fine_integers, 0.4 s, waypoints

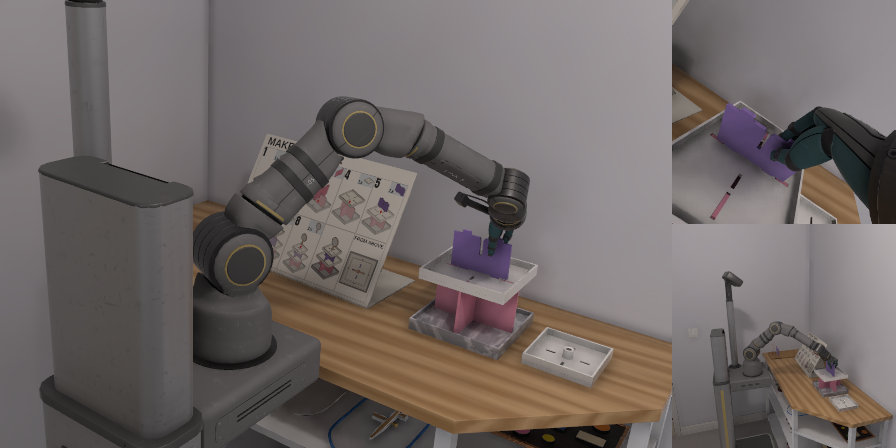R 580 -213 175, 12 25 -96, 99 0 12, 0, tips 13 33 104, 18 44 105, 4 44 105. Base. Camera -760 -715 736, 78 51 -36, 56 -82 6
57963,-21297,17468,-21213,-21498,-4035,0,1260,3289,10383,1784,4362,10455,367,4371,10465,0,0,0

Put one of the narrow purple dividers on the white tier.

57957,-21279,17109,-21210,-21494,-4033,0,1242,3172,10385,1794,4483,10458,306,4489,10474,4,22,1
